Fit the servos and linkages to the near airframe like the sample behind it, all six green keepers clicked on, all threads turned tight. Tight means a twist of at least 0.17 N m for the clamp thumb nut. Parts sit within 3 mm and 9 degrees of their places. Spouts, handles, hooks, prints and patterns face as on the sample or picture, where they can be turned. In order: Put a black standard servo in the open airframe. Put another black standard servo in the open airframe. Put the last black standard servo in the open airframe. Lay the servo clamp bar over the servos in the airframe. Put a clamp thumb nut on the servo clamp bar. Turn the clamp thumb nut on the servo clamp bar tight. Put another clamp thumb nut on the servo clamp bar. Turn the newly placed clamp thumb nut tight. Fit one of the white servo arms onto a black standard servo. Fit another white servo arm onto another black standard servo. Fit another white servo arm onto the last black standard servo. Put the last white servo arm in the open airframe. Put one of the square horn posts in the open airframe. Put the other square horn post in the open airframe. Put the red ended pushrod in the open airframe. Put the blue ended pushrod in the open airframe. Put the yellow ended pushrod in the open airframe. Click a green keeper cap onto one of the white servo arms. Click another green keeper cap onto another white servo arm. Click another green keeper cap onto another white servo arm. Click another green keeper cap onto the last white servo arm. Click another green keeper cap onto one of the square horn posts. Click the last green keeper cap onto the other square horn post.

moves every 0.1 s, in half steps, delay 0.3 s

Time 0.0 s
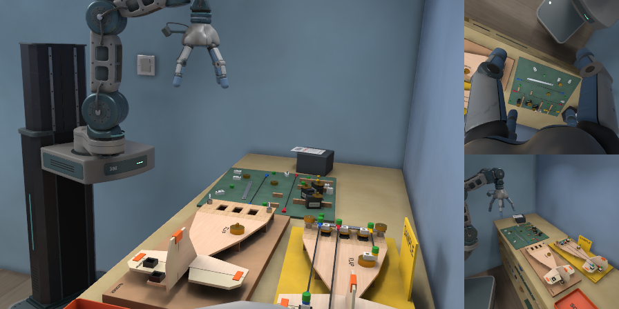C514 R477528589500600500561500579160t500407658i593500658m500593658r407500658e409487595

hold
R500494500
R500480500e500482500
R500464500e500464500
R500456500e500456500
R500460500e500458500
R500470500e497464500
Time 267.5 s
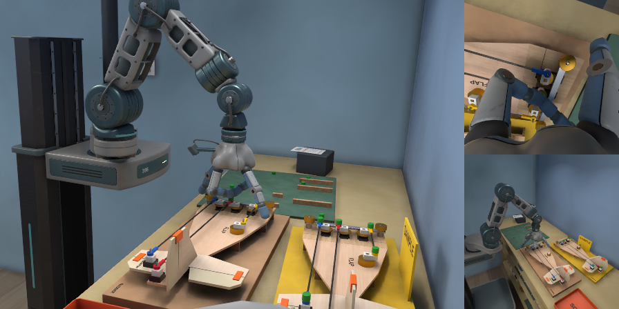C514 R503598520501600499573500568000t500494622i611500648m500507622r388500647e454483537

Rr508500504
Ri497500502r506500503
R500530500i496500502
R500534500
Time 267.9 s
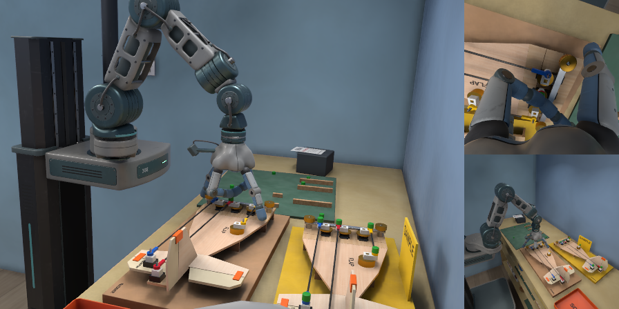C514 R503598520501600499574500568000t500494621i603500653m500507621r396500652e454483537

Ri499500500
Ri499500500
Ri499500500
hold
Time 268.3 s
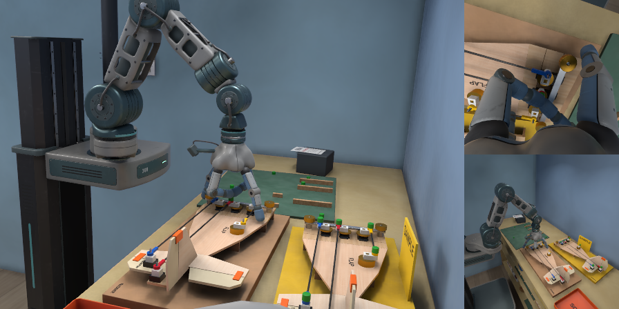C514 R503598520501600499574500568000t500494620i599500656m500507620r402500655e454483536

hold
R500524500
R500514500
R500508500
R500500500t500501503
R500490500t500499503i507500497m500499502r494500497
R500478500t500494502i515500491m500504502r485500492
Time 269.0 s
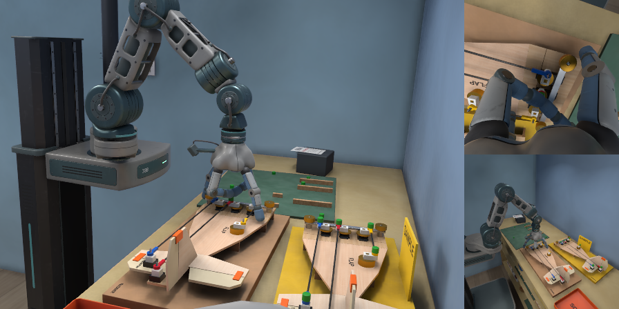C514 R503598520501600499574500568000t500494622i598500656m500507622r402500655e453483537

R503464500t500488501i522500486m500511501r478500486
R511456504t500489501i518500488m500511501
R538466514500498500500i512500491r488500490
R568484523i507500494r493500494
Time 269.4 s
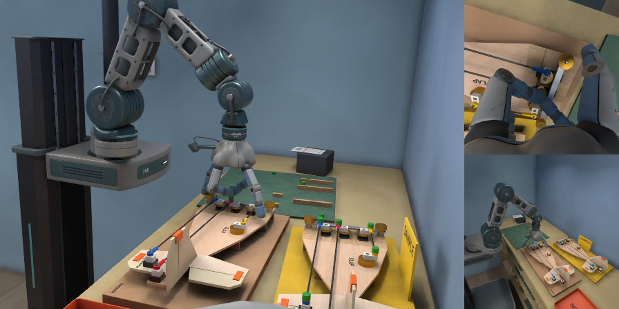C514 R503595520500600500573500568000t500492626i603500653m500508626r397500653e452482537

R589506530501498502500
R597520531500496500500e582532505
R597528531r499500499
R596530532499496498500
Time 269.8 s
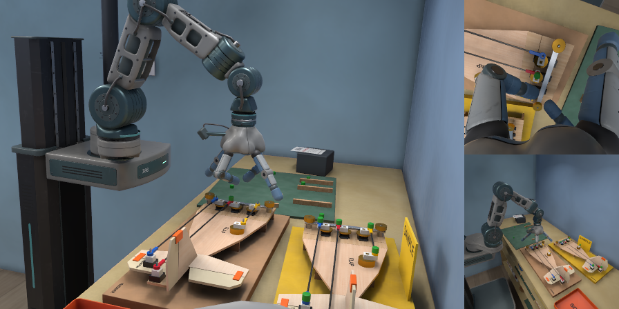C514 R511588523500600500573500568019t500481627i622500640m500519627r378500640e454481539

R600530534
R598530533
R597530531500496497500
R594530531
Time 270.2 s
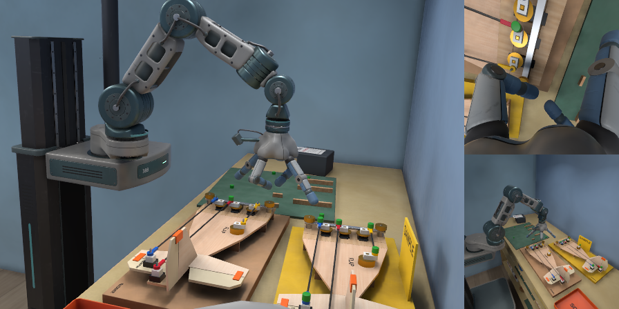C514 R532593530499600500571500570019t500481627i624500639m500519627r376500638e472489541

R586534530499498498500
R572536525499498498500
R547538515
R522538506
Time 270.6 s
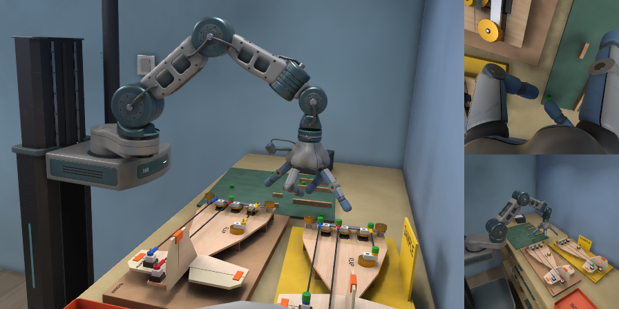C514 R553599537499600500569500572019t500481627i624500639m500519627r376500638e491499545

R507524500
hold
hold
hold
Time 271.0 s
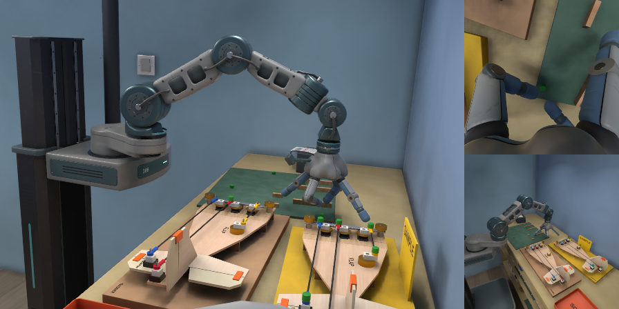C514 R564607540499600500569500573019t500481627i624500639m500519627r376500638e501509548

R500512503
R499522506
R498526504
R498524501
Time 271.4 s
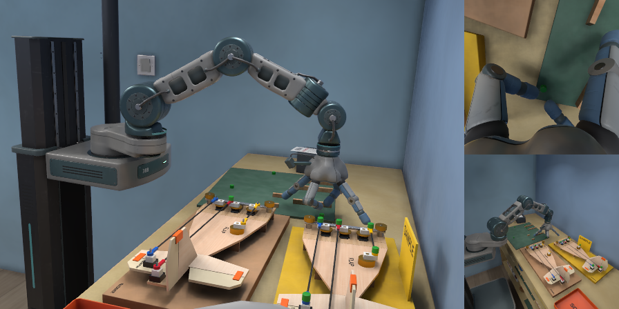C514 R564608540500600500569500573019t500481627i624500639m500519627r376500638e501509548

R500516500
Ri501500499
Ri501500499
R498502501t500505500i499500501m500495500
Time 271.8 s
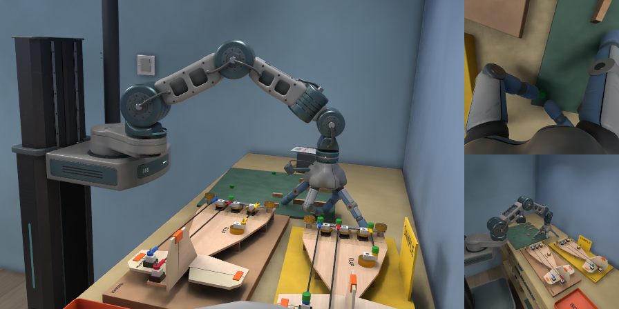C514 R564613541500600500569500573019t500481627i624500638m500519627r376500638e502511549

hold
Rt500505500m500495500
Rt500505500m500495500
Rt500505500m500495500
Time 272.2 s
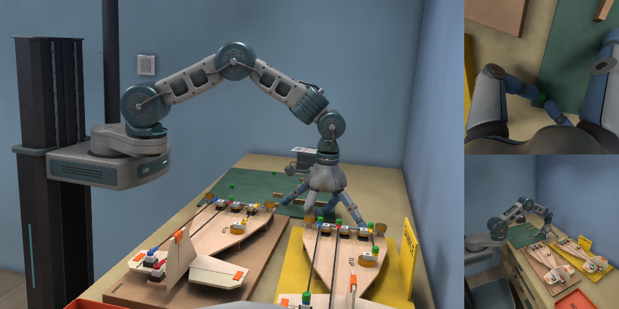C514 R564614541500600500569500573018t500482627i626500636m500519627r376500638e503512548

Rt500505500m500495500
Rt500500499m500500499
Rt500501498i497500503m500498497r503500503
Ri494500505m500497496r506500505
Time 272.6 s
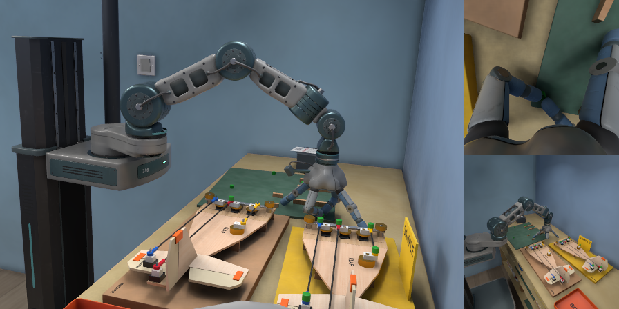C514 R564614541500600500569500573005t500488628i625500637m500512627r376500638e503512548

Rt500502499i493500507m500497498r507500506
Rr507500505
Rr507500505
Ri493500506r507500505
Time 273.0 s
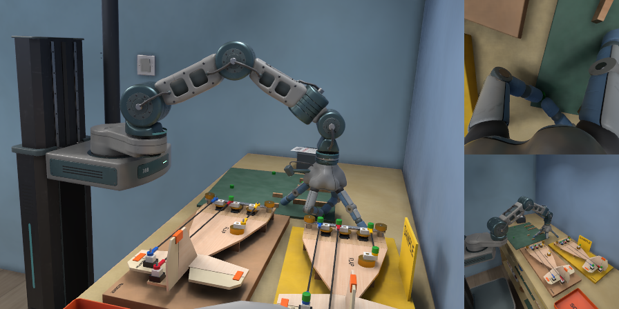C514 R564614541500600500569500573004t500489627i625500637m500512627r378500640e503512548

R502500499i492500506
R502484499
R498462497i493500506r506500504
R481442489499504498500i493500505r506500504
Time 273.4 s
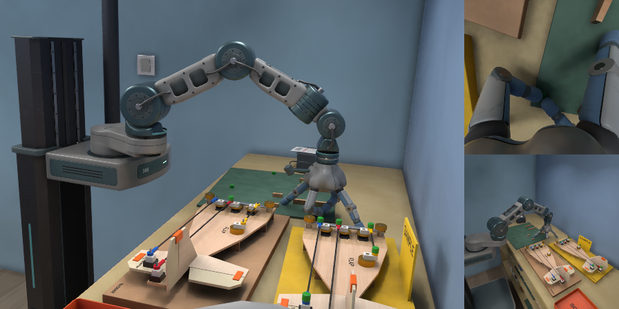C514 R564614541499600501569500573004t500489628i624500639m500512628r384500644e503512548

R464434480500510500500i493500505
R448438469500514500500i493500505
R436446463500514500500i494500504
R427452458501516502500
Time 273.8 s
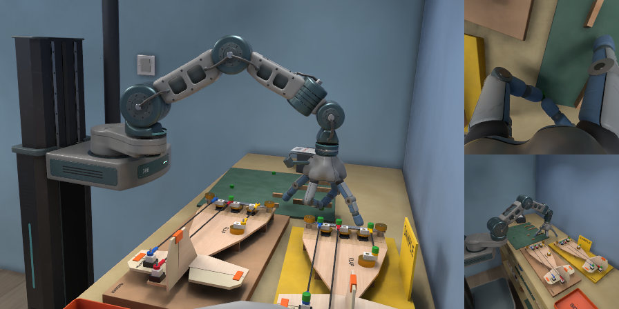C514 R562606540500600500570500572004t500489628i616500645m500512628r390500649e499507548

R419456454501516502500e427460470
R418460452501516502500
R415464452501516502500
R418470452500516503500
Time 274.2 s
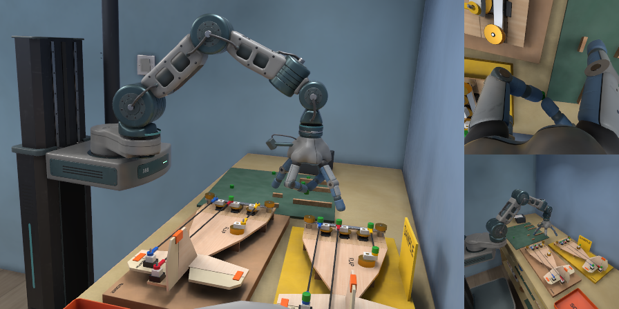C514 R549594533501600500577499564004t500489628i609500650m500512628r392500650e486495544

R419478454498516501500
R428496459500514500500
R444516467501512502500
R471532482
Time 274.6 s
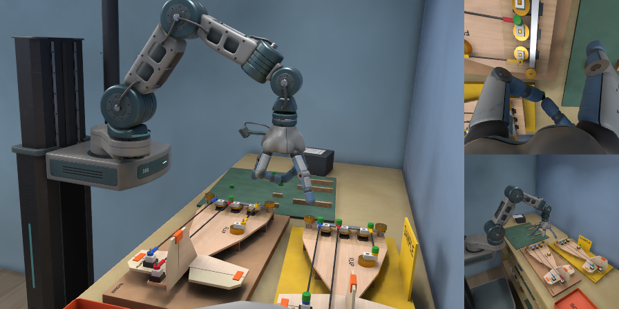C514 R531586522500600500584500554004t500489628i608500650m500512628r393500650e469487539

R490538493
R497524500
R500508500
hold
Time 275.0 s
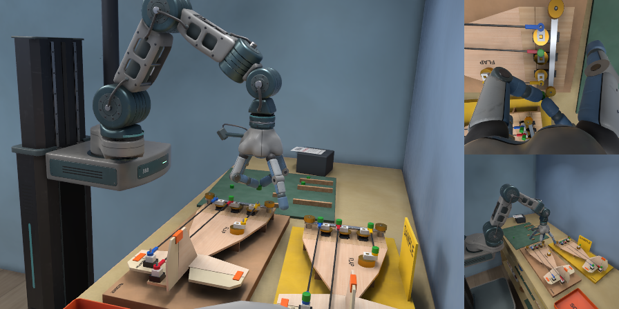C514 R519589515500600500588500547004t500489628i608500650m500512628r393500650e461485536

hold
R501506502
R501510502
R500512500
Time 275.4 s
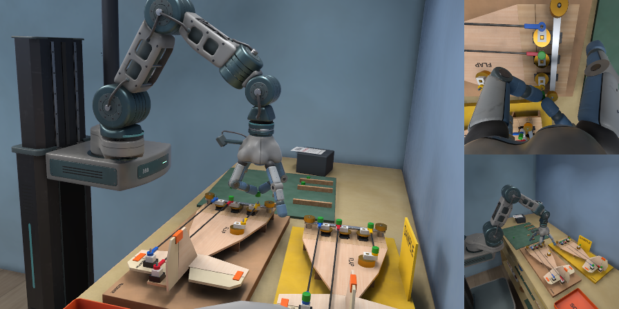C514 R519592515500600500588500547004t500489628i608500650m500512628r393500650e463486535

R502514499
R500514500
R500514500
hold
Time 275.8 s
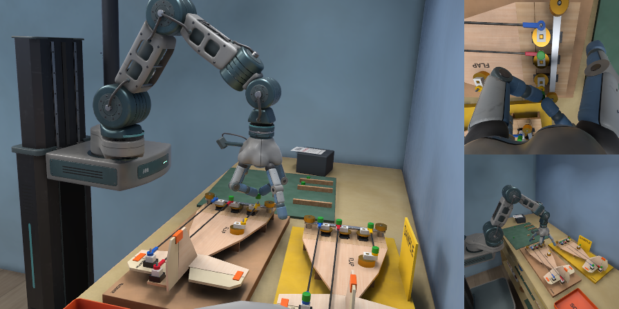C514 R519594516500600500588500547004t500489628i608500650m500512628r393500650e464486535

hold
hold
Rt500501499m500498499
Rt500500501m500500501
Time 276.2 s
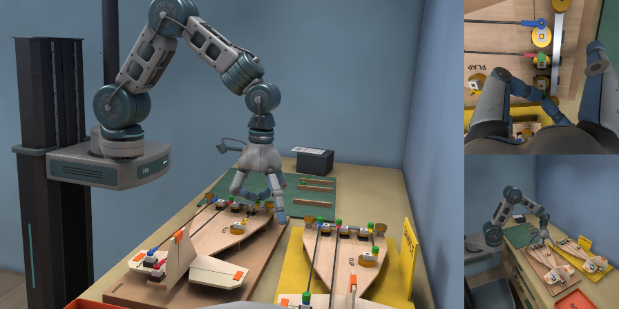C514 R519596515500600500588500547004t500489628i608500650m500512628r393500650e465487535

Rt500498500m500502500
Rt500496500m500504500
Rt500495499i503500498r497500498
Ri509500494r490500494
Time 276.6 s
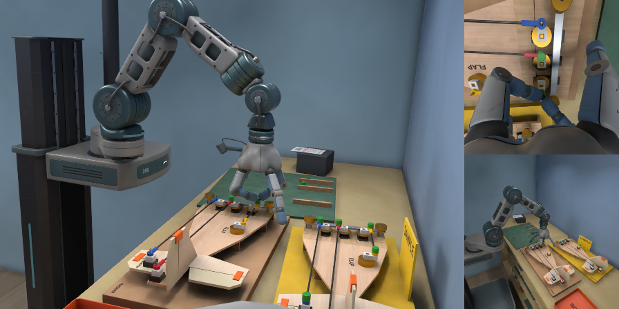C514 R519596515500600500588500547004t500489628i608500650m500512628r393500650e465487535

Rt500499500i512500492r488500492
Ri511500492r488500491
R500498500i508500493m500500499r492500493
R502492499i505500495
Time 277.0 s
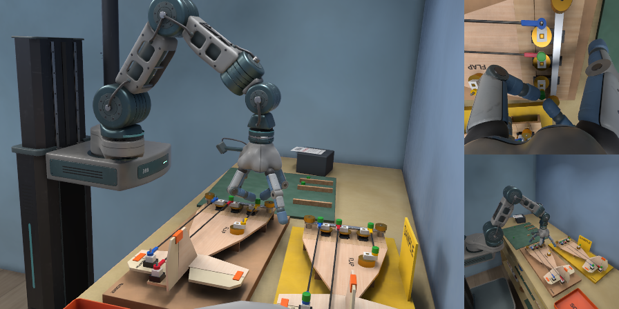C514 R519596515500600500588500547013t500484627i613500647m500516628r387500647e465487535

R502490499t500505500i504500497m500495500r497500497
Rm500495500
Rt500505500m500495500
Rt500505500m500495500
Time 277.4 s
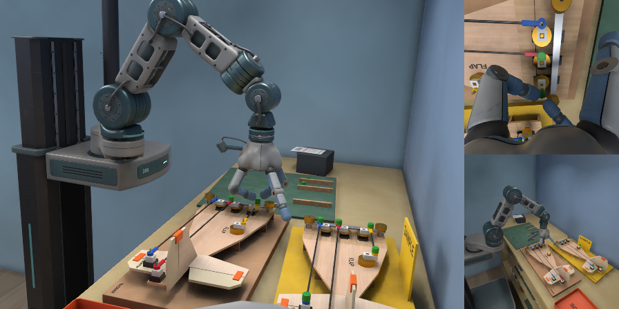C514 R519595515500600500588500547012t500484628i622500639m500516627r377500639e465487535

Rt500505500m500495500
Rt500504500m500495500
R500504500t500501498i499500501m500498498r501500501
R500512500t500502498i497500503m500497497r505500504
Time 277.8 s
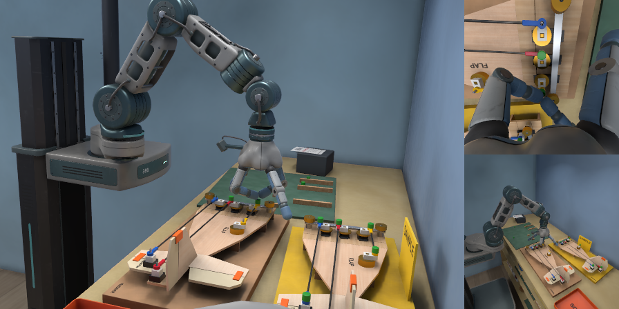C514 R519595515500600500588500547000t500491628i624500638m500510628r376500638e464487535

R500516500i495500504r506500505
R500516500i495500504r506500505
R500520500t500503499i496500504m500496498r505500504
R500524500t500504499i493500505m500495497r507500505
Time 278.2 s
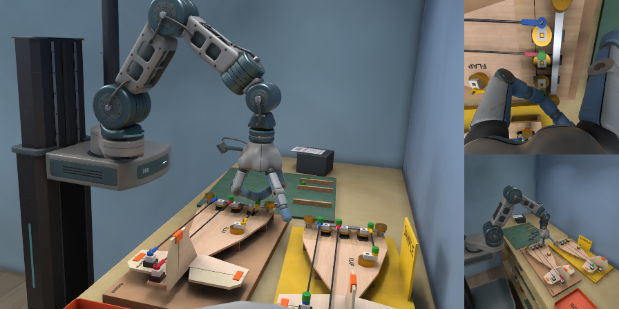C514 R519596515500600500588500547000t500493627i623500639m500508627r379500640e465487535

R500528500t500503500i493500505r507500505
R500530503i493500505m500495499r507500505
R501534502i493500505r507500505
R501538502i493500505r507500504
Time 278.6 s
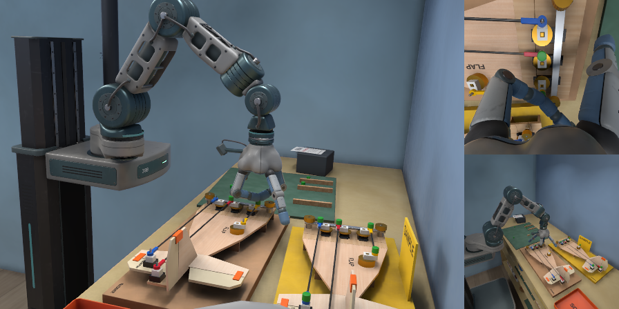C514 R519597515501600500588500547000t500494624i616500645m500507624r386500646e466488534

R501540502i493500504r507500504
Ri494500504r508500504
Ri495500503r507500504
Ri496500502r506500503
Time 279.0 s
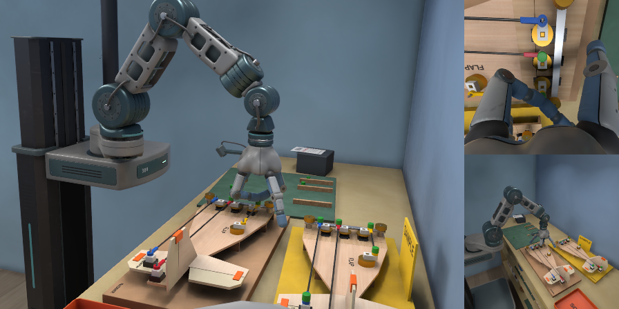C514 R519598515501600500589499547000t500494621i608500651m500507621r394500651e466488534

Ri499500500
R500532503i499500500
R500520503i498500501
R500512503i496500502
R501504502
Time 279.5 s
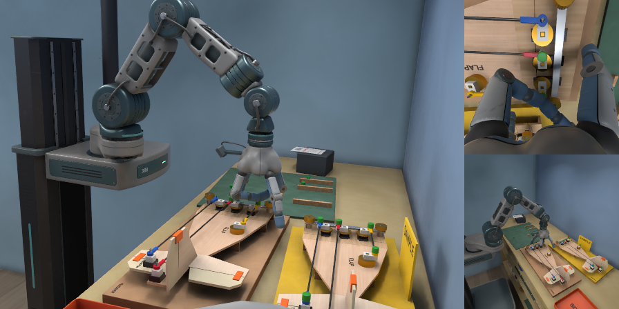C514 R519598515501600500589499547000t500494621i601500654m500508621r402500655e466488534

R501498502t500501502i500500499m500496501r498500499
R501490502t500497502i511500493m500501501r488500494
R500476503t500489502i515500491m500510502r482500489
R498458504t500488501i521500486m500512501r480500487
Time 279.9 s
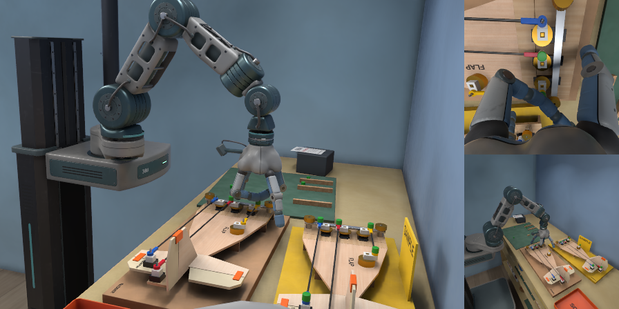C514 R519597515501600500588500547000t500494624i599500655m500507624r402500656e465488534

R494456522i517500488m500510501r484500489
R489468551i512500491r490500492
R487484578500498500500r494500495
R482500595500496500500
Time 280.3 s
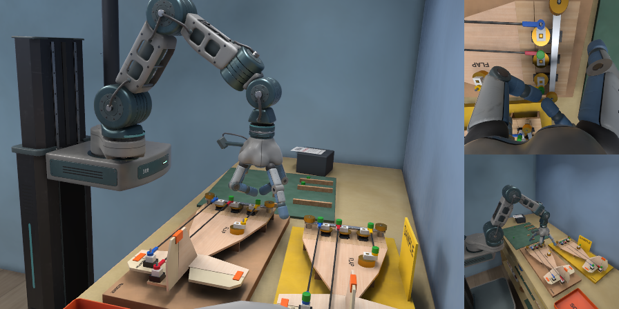C514 R519592516500600500588500547010t500485627i612500647m500514627r387500647e463486536

R481512600
R478518600501498502500
R478518600501496502500
R480516601e496498528
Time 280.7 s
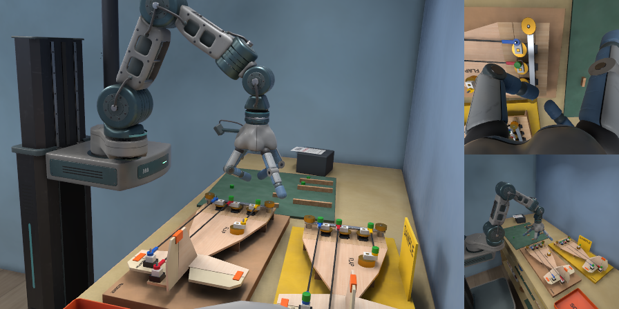C514 R516588531501600500588500548019t500481628i624500638m500519627r377500639e458481543

R480518601
R478518600501496502500
R481518600
R481518600502496499500
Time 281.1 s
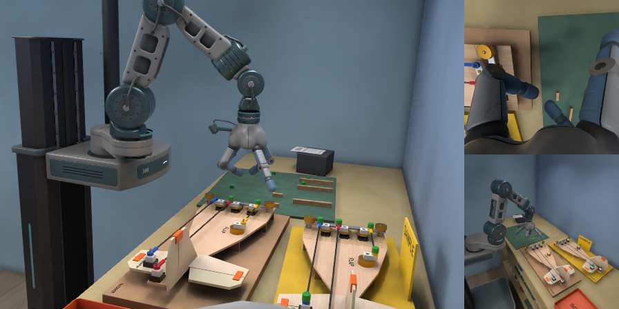C514 R512591553500600499587500550019t500481628i624500638m500520627r376500638e457480550

R480520599
R480524599
R483532586501496502500
R487538568
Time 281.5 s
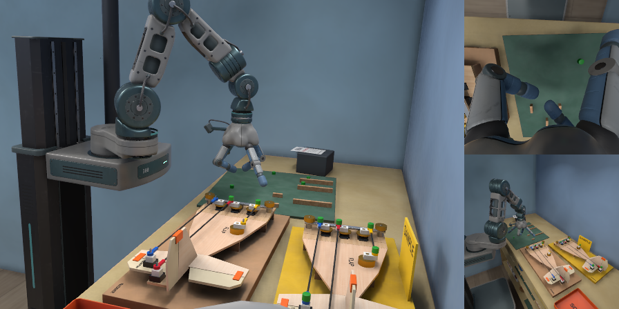C514 R508595575500600499586500551019t500481628i624500638m500520627r376500638e459479558

R490542546
R495542524
R499532508
R500516500
